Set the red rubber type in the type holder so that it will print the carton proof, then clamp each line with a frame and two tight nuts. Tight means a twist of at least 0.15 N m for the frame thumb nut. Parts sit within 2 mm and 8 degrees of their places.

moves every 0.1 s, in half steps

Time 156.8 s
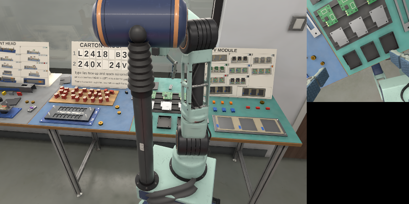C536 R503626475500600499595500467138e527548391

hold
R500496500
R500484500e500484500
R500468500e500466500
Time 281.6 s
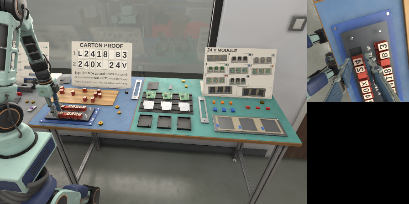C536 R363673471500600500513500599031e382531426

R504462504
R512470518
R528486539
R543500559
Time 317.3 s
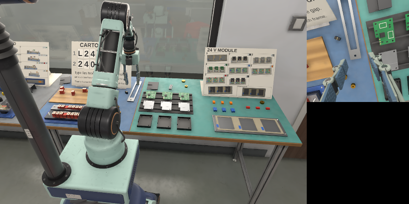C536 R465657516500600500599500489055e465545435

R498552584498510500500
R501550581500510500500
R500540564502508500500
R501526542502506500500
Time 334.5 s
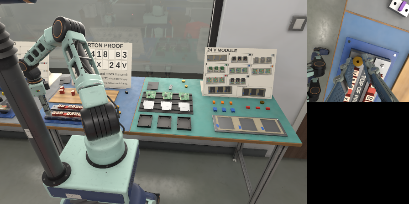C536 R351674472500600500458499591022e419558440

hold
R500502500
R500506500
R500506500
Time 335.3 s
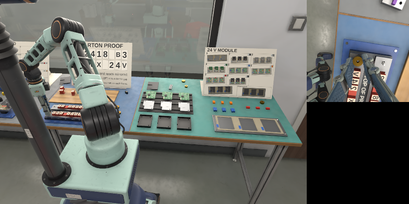C536 R350675472500600500471500596022e418559440

R500502500500608500500
R500502500500610500500
R500502500500612500500
R500502500500596500510
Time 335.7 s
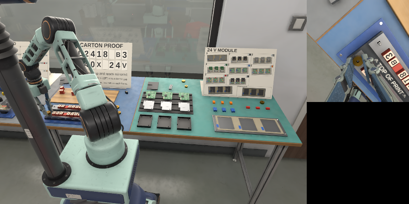C536 R350675472500600500559500581022e413556434

R500504500500528500506
R500502500500454500500
R500500500500414500500
R498500502500410500500
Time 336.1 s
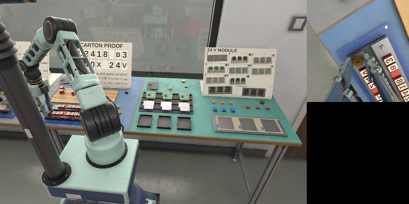C536 R350675472500600500529500596029e414556436

R498500502500442500500
R500500500500478500500
hold
hold
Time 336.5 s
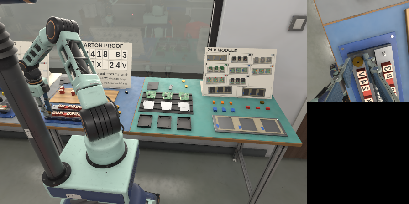C536 R350675472500600500512500599029e415557437

R511500505
R517498508
R493498509
R467498510
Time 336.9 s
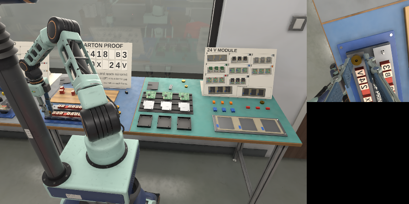C536 R350675473500600499512501599029e416557438

R466500500
R487500486
R518498482
R539498491
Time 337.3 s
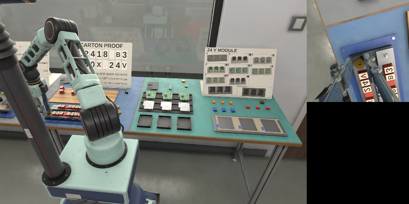C536 R350675472500600501512500599029e414557437

R534498502
R513498514
R480500518
R459502509
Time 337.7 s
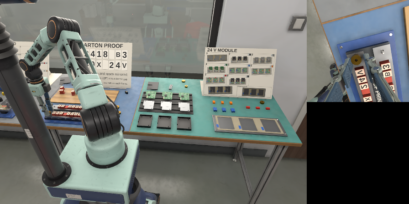C536 R352675473500600499512501599030e416557437

R464502498
R487502486
R520500482
R541498491
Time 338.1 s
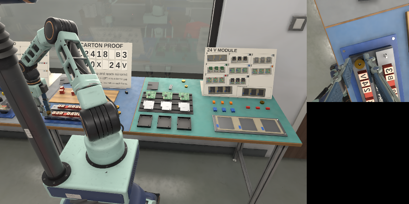C536 R349675472500600500512500599030e414557437

R536498500
R513498514
R478500518e490522513
R458502511e477528509
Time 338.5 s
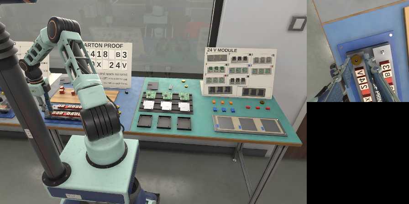C536 R350675473500600499512501599030e416557438

R466502498e480514500
R487500486e493496493
R520500482
R541498491
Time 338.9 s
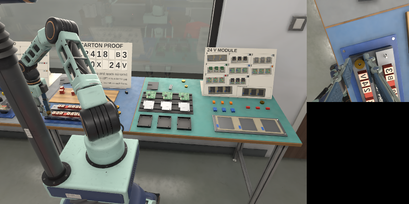C536 R348675472500600500512500599030e415557437

R536500500
R513500514
R480500518
R458500511
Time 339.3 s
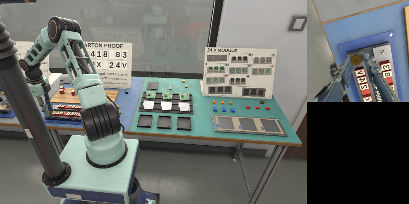C536 R351675473500600499512501599029e417557438

R466500498
R487500486
R520500482
R541498491
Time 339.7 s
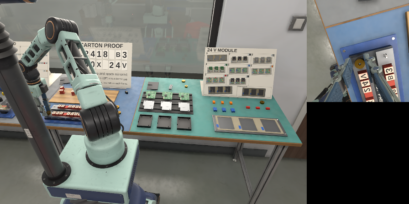C536 R350675472500600501512500599029e415557437

R536500500
R510500515
R478500518
R458500511
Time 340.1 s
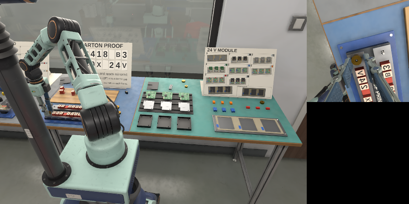C536 R350675473500600499512501599029e416557438

R466500498
R487500486
R522500482
R541500491
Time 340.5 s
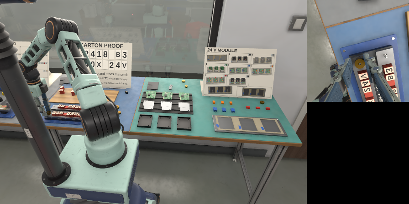C536 R350675472500600500512500599030e415557437

R536500502
R513500514
R480500518
R458500511
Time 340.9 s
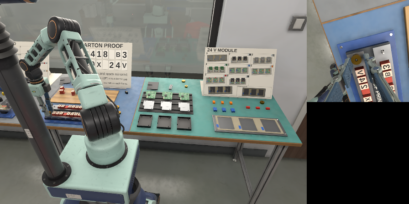C536 R352675473500600499512501599029e416557438

R464500500
R487500486
R520500482
R541498491
